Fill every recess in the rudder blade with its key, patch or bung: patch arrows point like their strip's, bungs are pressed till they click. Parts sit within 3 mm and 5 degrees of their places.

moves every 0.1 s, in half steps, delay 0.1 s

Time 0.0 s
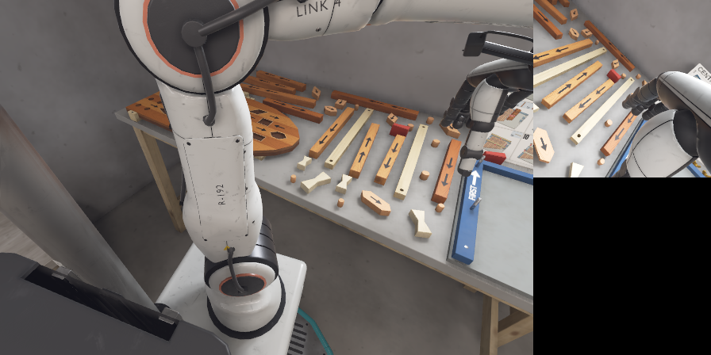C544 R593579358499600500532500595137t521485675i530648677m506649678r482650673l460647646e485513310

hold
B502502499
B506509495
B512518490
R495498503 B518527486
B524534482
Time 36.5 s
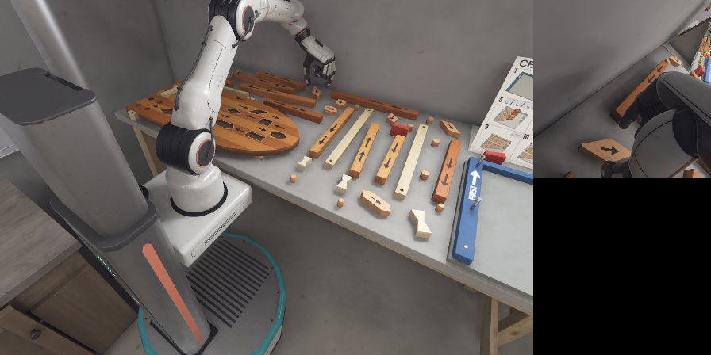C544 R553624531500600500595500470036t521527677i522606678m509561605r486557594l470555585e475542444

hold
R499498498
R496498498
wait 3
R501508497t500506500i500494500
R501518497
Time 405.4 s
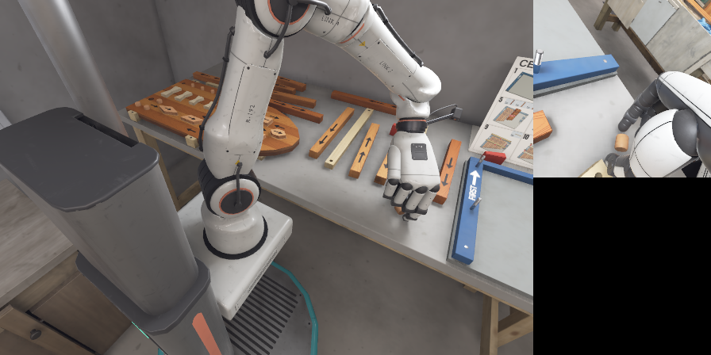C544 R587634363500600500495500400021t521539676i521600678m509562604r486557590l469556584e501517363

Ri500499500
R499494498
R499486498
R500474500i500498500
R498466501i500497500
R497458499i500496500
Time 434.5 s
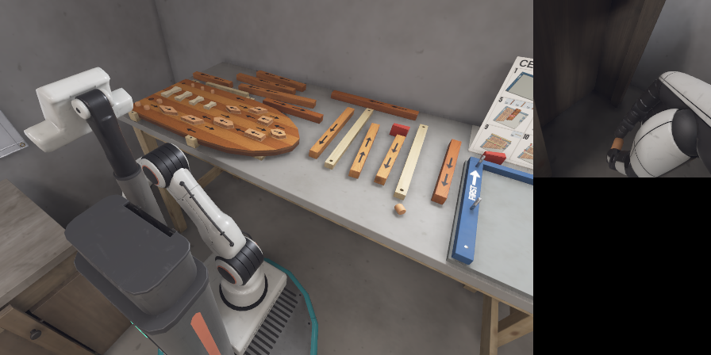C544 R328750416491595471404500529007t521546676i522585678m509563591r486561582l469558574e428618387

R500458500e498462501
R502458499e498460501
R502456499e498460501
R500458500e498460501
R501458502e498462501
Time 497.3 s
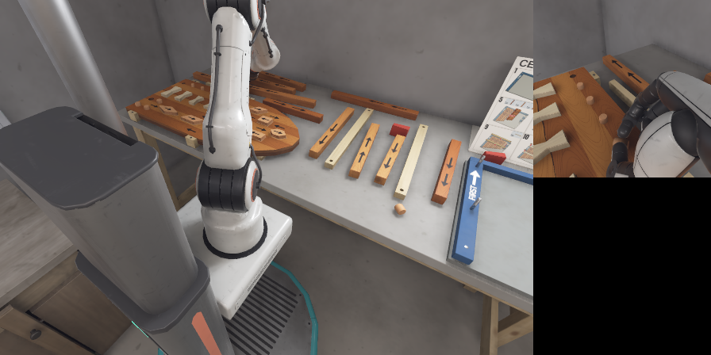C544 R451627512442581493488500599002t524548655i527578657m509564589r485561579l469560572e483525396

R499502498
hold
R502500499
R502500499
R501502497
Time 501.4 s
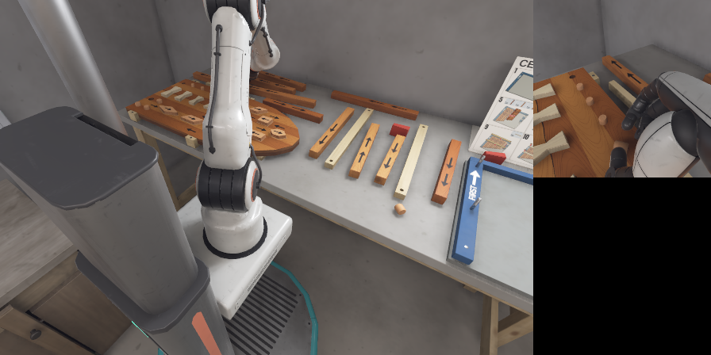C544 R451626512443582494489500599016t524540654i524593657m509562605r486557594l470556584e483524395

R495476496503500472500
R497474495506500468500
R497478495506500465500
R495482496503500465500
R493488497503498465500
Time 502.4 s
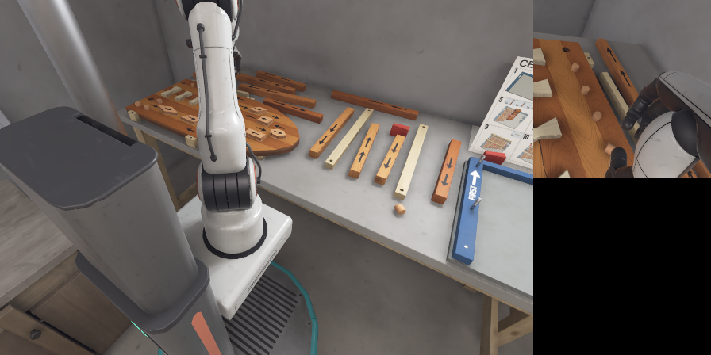C544 R451620512497600500489500599016t524540654i524593657m509562605r486557594l470556584e473519383

R495500496505500463500
R496500498503498465500
R498502497503500465500
R498502497505500463500
R495502496505500463500
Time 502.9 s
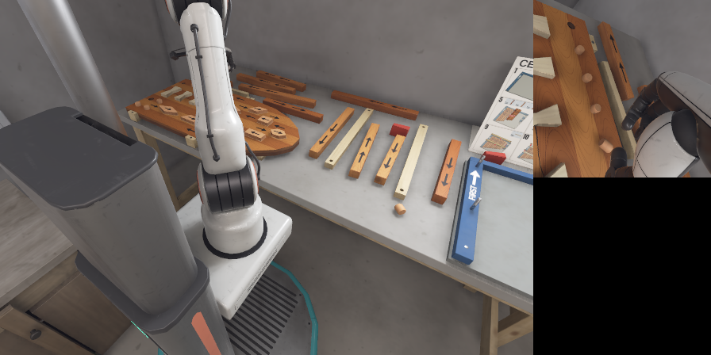C544 R452620512529596504488500599016t524540654i524593657m509562605r486557594l470556584e468519384

R496502498503500465500
R498502497503500465500
R500504496503500465500
R498504497505500466500
R498504497503500467500
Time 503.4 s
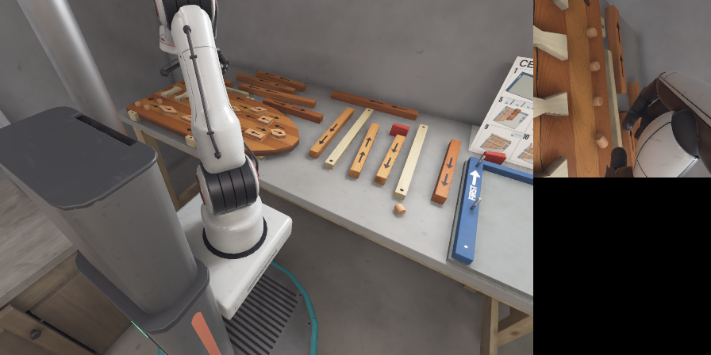C544 R452620512558581507488499599016t524540654i524593657m509562605r486557594l470556584e461522388

R498502497503500475500
R500502496502500485500
hold
hold
hold
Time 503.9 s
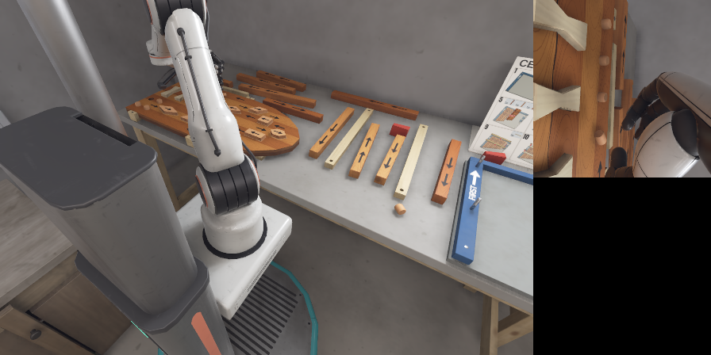C544 R452620512572568509488499599016t524540654i524593657m509562605r486557594l470556584e456524391

hold
R502504499
R501508497
R501510497
R499510498
R501510497
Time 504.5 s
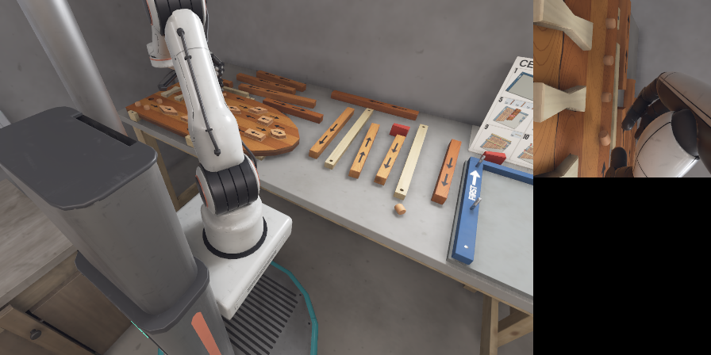C544 R452622512572568509488500599016t524540654i524593657m509562605r486557594l470556584e456525392

R501508497
R502508499
R502510499
R502510499
R501510497
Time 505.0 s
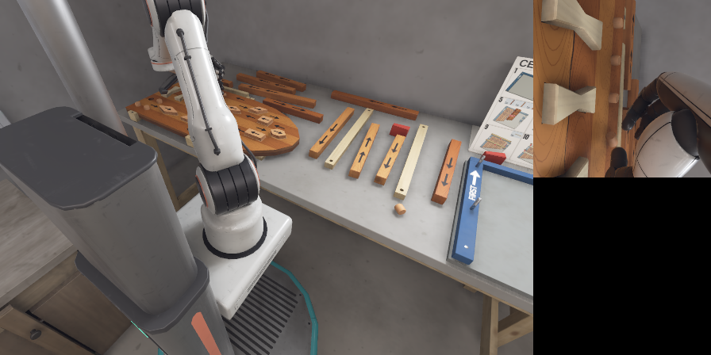C544 R452625512572568509488500599016t524540654i524593657m509562605r486557594l470556584e455526393

R501508497
R501506497
R502504499
R502504499
R501504497
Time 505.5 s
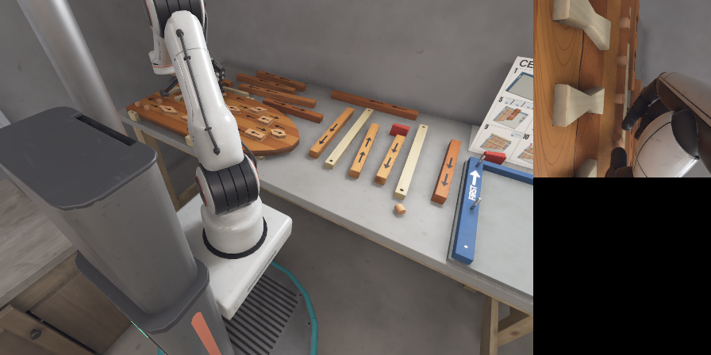C544 R452628512572568509488500599016t524540654i524593657m509562605r486557594l470556584e455526394

R501504497
hold
R502502499
hold
hold
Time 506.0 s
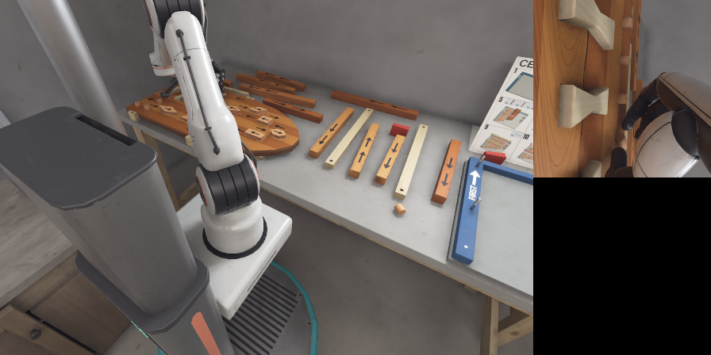C544 R452629512572568509488500599016t524540654i524593657m509562605r486557594l470556584e455527395

Ri500499499
Rt501505500i501494499
Ri501495500
Rt500504500i500495500
Ri500495500
Rt500501500i500495500
Rt500502500i501495500
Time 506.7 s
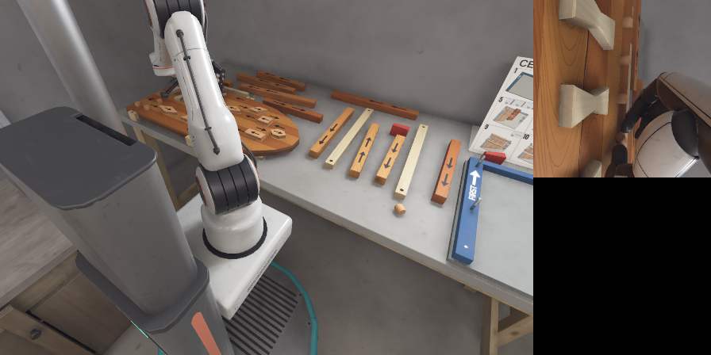C544 R452629512572568509488500599008t524545654i525587657m509562605r486557594l470556584e455527395

Rt500503500i501495500
Rt500504500i501495500
Rt500504500i500495500
Rt500499500i500499499
Rt500501499i500497498m500500499r500500499l500500499
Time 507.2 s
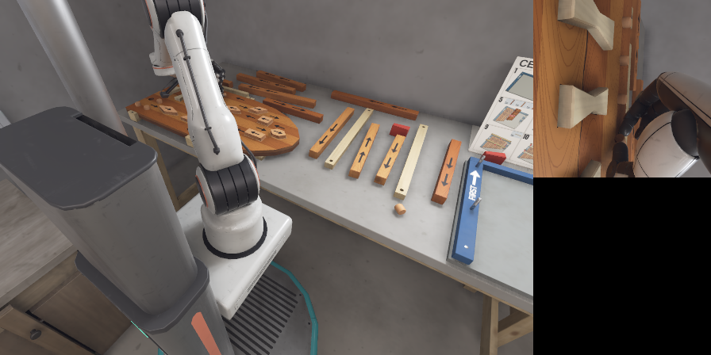C544 R452629512572568509488500599002t524548655i526581657m509562605r486557594l470556584e455527395

Rt501504498i501495497m500500496r500500496l501500496
Ri501496498m500500495l501501496
Rt500503499i500497499m500500495r500500496l501501496
Rm500500495r500500496l501501497
Rm500500496r500501496l500501497
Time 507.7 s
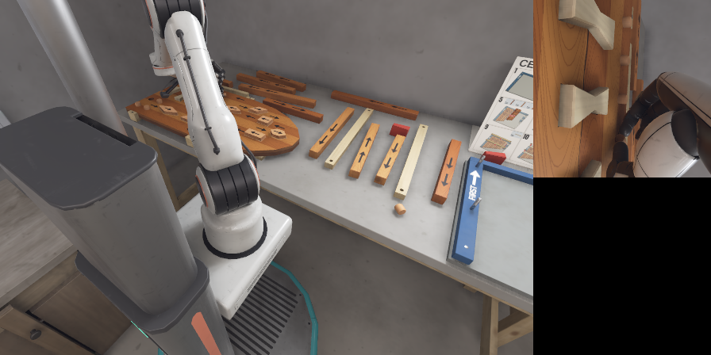C544 R452629512572568509488500599002t524548654i526580656m509562600r486557589l470557580e455527395

Rt501503499m500500496r500501496l500501497
hold
Rm500501498r500502498
R501498497
R501496497
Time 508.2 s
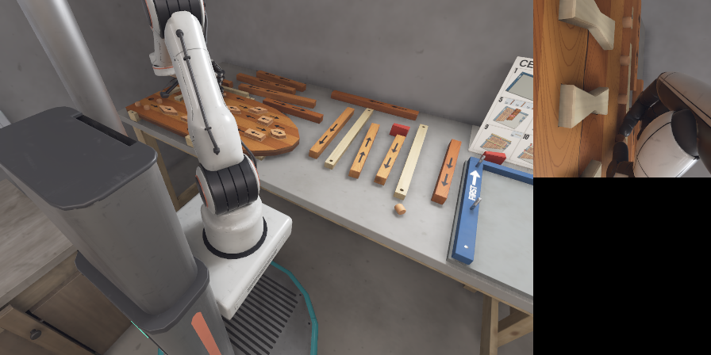C544 R452629512572568509488500599002t524548654i526580656m509562595r486558584l469558576e455527395

R501488497
R502480499
R502476499
R502474499500500504500
R502478499497500514500
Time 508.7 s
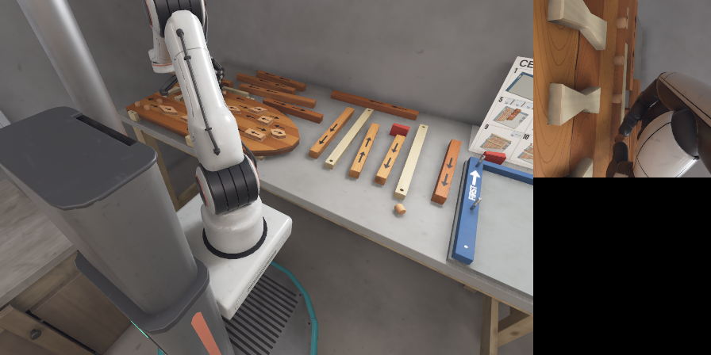C544 R452626512572568509488500599002t525548654i526580657m509563594r486560584l469558576e455526393

R504484500496500524500
R504490500497500528500
R503494498497500525500t500504499i501496499m500500499r500500498l500500499
R504494500498500523500t500505498i501496498m500501497r499501497l500501498
R503496498499500520500i501495498m500501497l500501497
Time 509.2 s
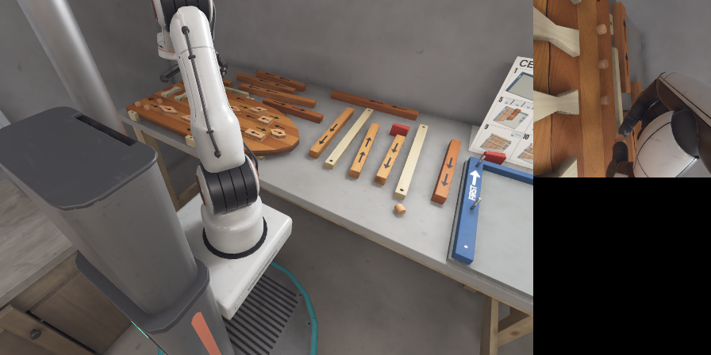C544 R452623512558581507488500599002t524548654i526580657m509563594r486560583l469558576e461522389

R503496498499502520500t501506497m500501497r500501498
R503496498497500521500i501494497r500501498
R504496500497500521500
R504496500499500520500t501505498i501495498m500500499
R504498500499500520500
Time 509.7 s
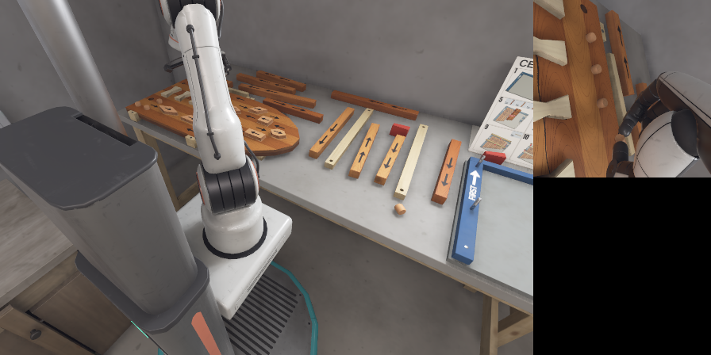C544 R452623512542591505488500599002t524549654i526580657m509564590r486561580l469559573e465521386

R505496497497500521500t500505498
R505496497497500521500t500504498i500496498
R504496500499500520500t500505498
R504498500499500520500t501506498i501495498
R503498498497500521500i501494497
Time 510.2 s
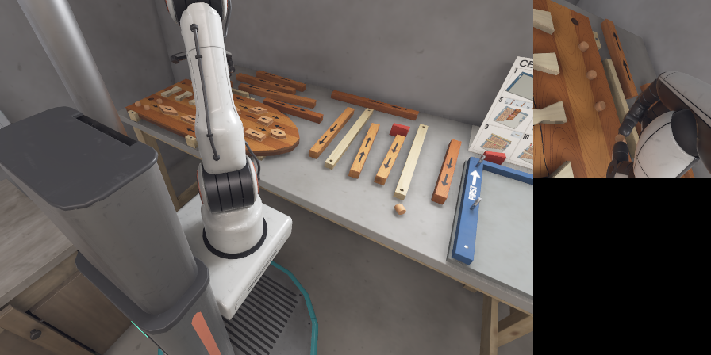C544 R452623512526596503488500599002t524549654i526580657m509564589r486561580l469559573e469519385

R503498498497500521500
R506496498499500520500t501508497i501493497
R506496498499500520500
R503498498497502521500
R503498498497502521500
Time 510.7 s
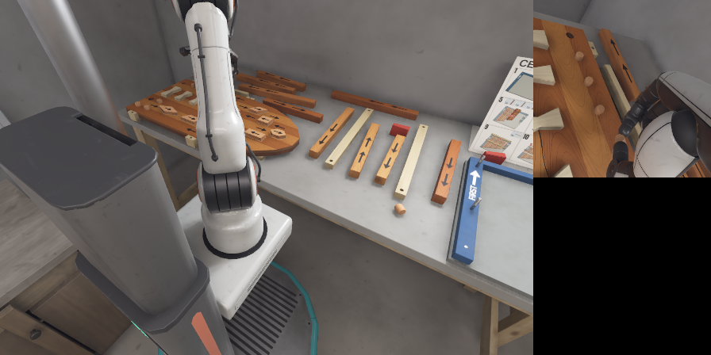C544 R451623512506600501488500599002t524549654i526580657m509564589r486561580l469559573e472519384

R503498498499500520500t500506497i501494497
R506498498499500520500t501507497
R504498500497500521500i501493497
R504498500497500521500
R503498498499500520500
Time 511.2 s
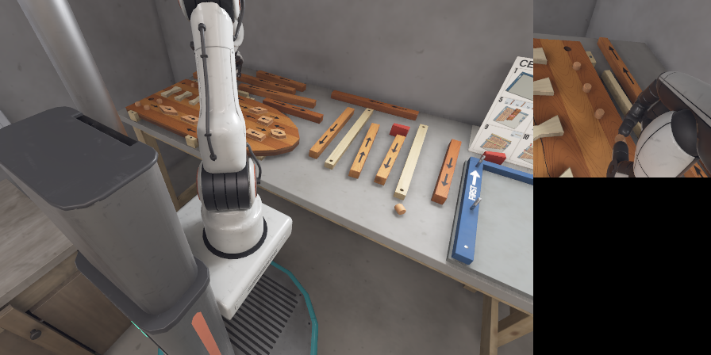C544 R451623512487599498488500599002t524549654i526580657m509564589r486561580l469559573e475519385

R503498498499500520500
R503498498497500521500
R503498498497500521500
R506498498499500520500
R506500498499500520500
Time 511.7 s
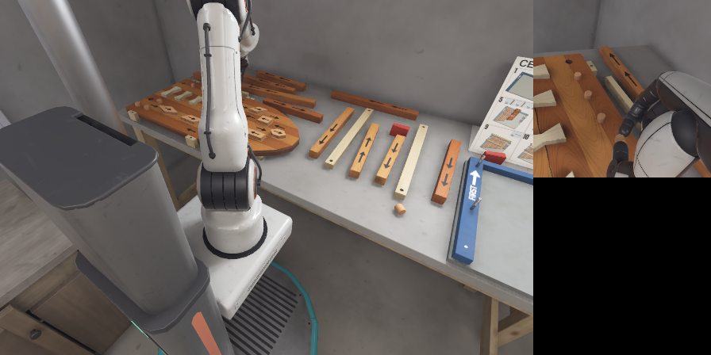C544 R451623512469595496488500599002t524549654i526580657m509564589r486561580l469559573e478520387

R503502498497502521500
R503500498497500521500
R503500498499500520500i501494497
R503504498498500523500t501506498
R505512497495500529500
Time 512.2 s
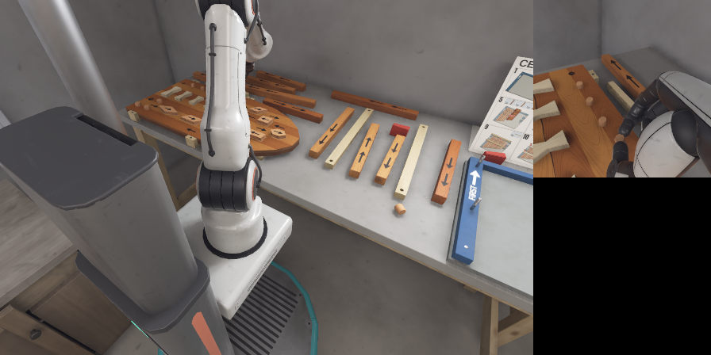C544 R451623512452588494488500599002t524549654i526580657m509564589r486561580l469559573e481522391

R504514500496500527500t501507497
R504514500498500515500i502493497
R501508497500500507500
R501504497i501493497
Rt500505498i500495498
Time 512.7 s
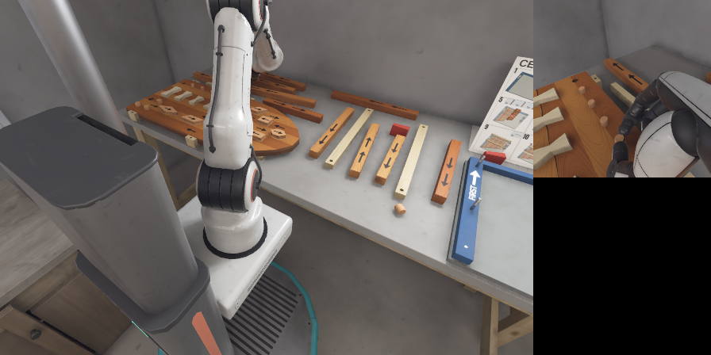C544 R451626512437577492488500599002t524549654i527580657m509564589r486561580l469559573e484525397

Rt500504499i500497499m500500501r500500501
Rm500499503l501500501
Rr500499502l501499502
Rm500499503r500499502l501499502
R501500497
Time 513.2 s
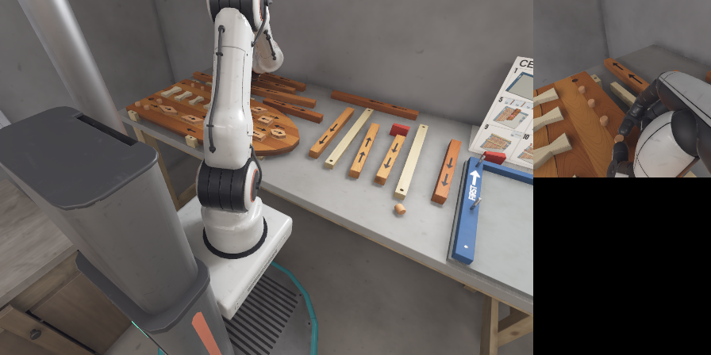C544 R451626512437577492488500599002t524549655i526580658m509563592r486560582l469558574e484525397

R501502497
R501502497
R501502497
R501502497
R501502497
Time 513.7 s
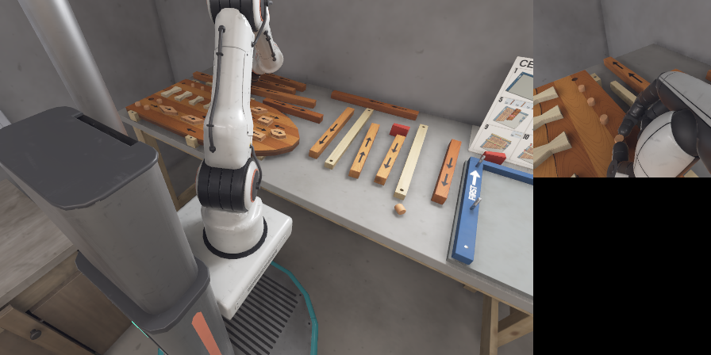C544 R451627512437577492488500599002t524549655i526580658m509563593r486560583l469558575e484526398

R501500497
R501500497
R501502497
R501502497
R501502497
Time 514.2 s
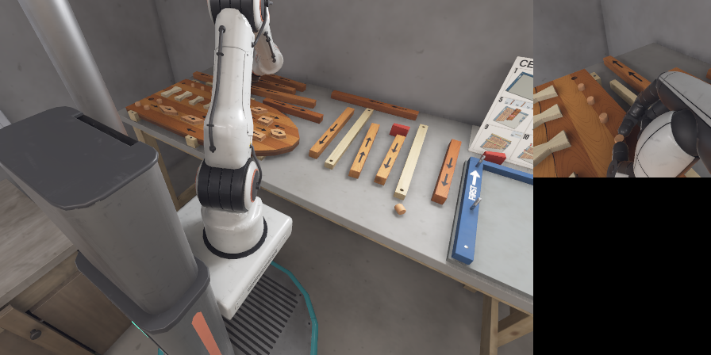C544 R451628512437577492488500599002t524549655i526580658m509563593r486560583l469558575e484526398

R501498497t501504498i500495497
hold
Ri501496498m500500499r500500499
hold
hold
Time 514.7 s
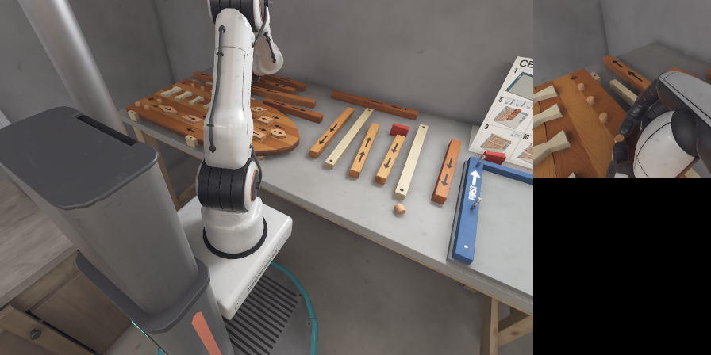C544 R451628512437577492488500599002t524549655i526580657m509563592r486560582l469558575e485526398

hold
Rt500503499i500498499
Rt500501500i500499500
Rt500499500i500501500
Rt500498500i500501500
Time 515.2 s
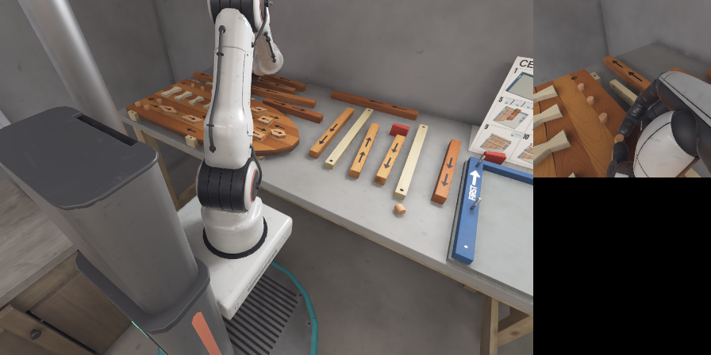C544 R451628512437577492488500599002t524548655i526580658m509563592r486560582l469558575e485526398

Rt500497500i500502500
Rt500497500i500503500
Rt500493500i499510499m500499505r500499503l500499502
Rt500491500i498512499m500499508r500498506l500498505
Rt500495500m500500509r500499506l500499505
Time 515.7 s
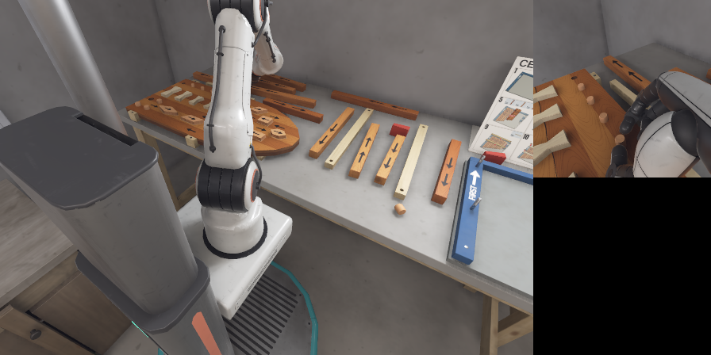C544 R451628512437577492488500599012t524542655i525588657m509562595r486559584l469557576e485526398

Rm500500507r500500505l500500504
Rm500500505r500500503l501501504
Rr500500503l501500502
Rr500500503l501500502
Rl500499502
Rr500499502
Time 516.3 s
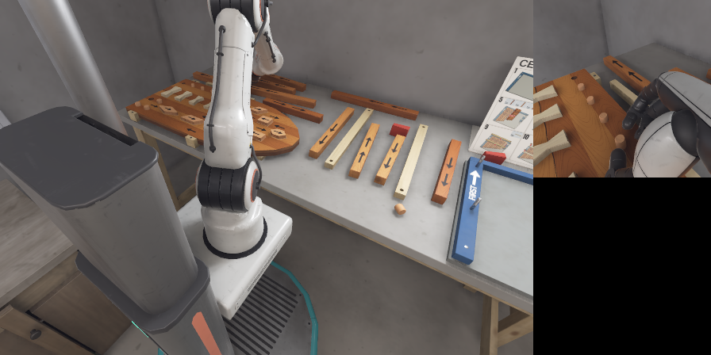C544 R451628512437577492488500599019t524538655i524595657m509562605r486558592l470556583e485526398

Rm499500501
hold
Rl501500500
R501494497
R501488497
R501480497
R501474497500500496500
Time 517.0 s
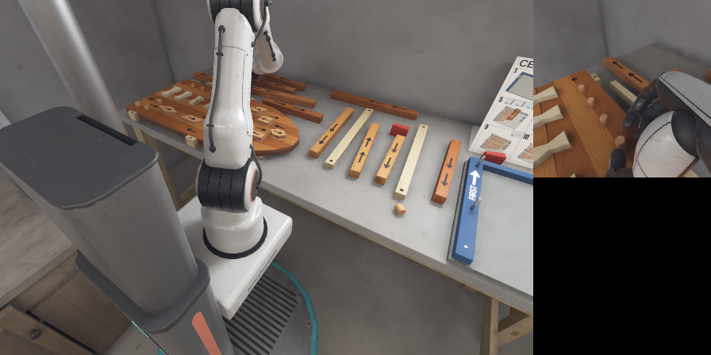C544 R451627512437577492488500599019t524538655i524595657m508561605r486557594l470556584e484526398

R499472498501500490500
R496470498503500479500
R495472496503500472500
R495474496505500466500
R498482497505500463500
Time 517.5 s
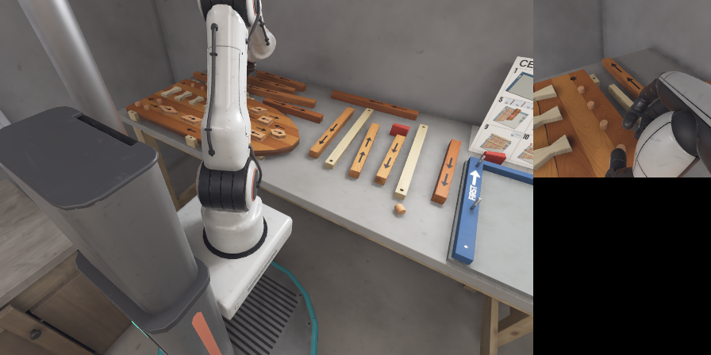C544 R451621512451587493488501599019t524538655i524595657m508561605r486557594l470556584e481522391

R496486498505500463500
R495490496505500463500
R495494496505500463500
R496496498506498465500
R496498498505498466500
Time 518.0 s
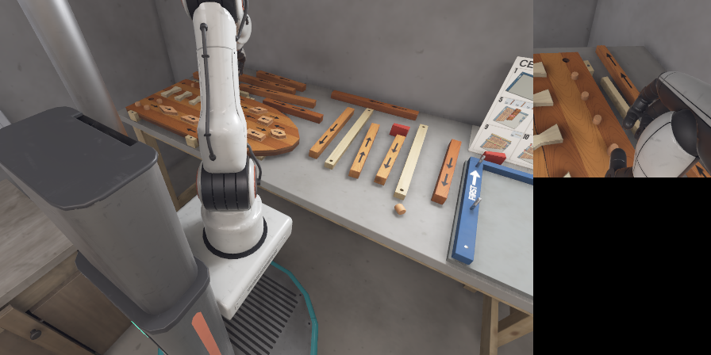C544 R451619512482598498489501599019t524538655i524595657m508561605r486557594l470556584e476519384

R496498498503500472500
R497496499504500483500
R501498497502500492500
hold
hold
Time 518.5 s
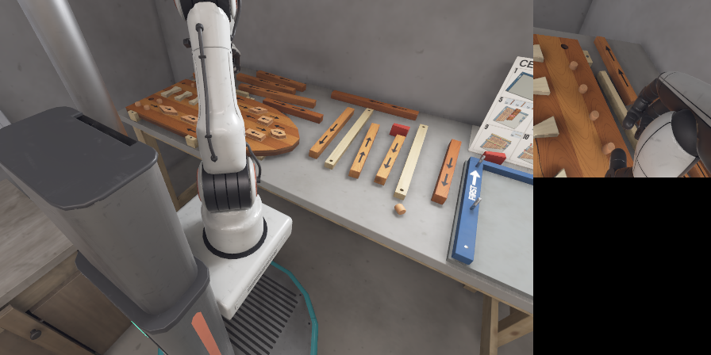C544 R452619512500600500489500599019t524538655i524595657m508561605r486557594l470556584e473518383

hold
R501498497500498500500
R501498497500496500500
R501498497500494500500
R499498498500490500500
R499502498500490500500
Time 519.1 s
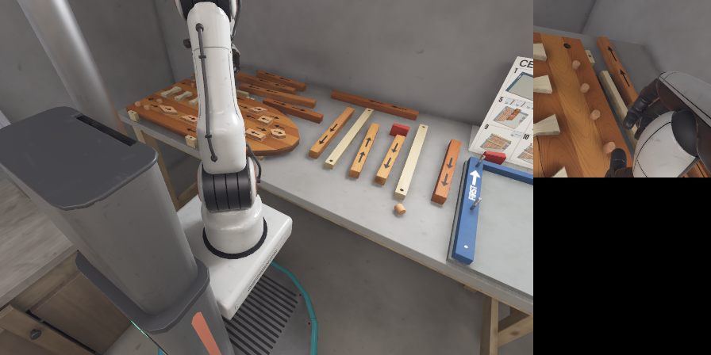C544 R452619512500600500486500599019t524538655i524595657m508561605r486557594l470556584e473518383

R501504497500492500500
R500506496
R500504496501498502500
hold
hold
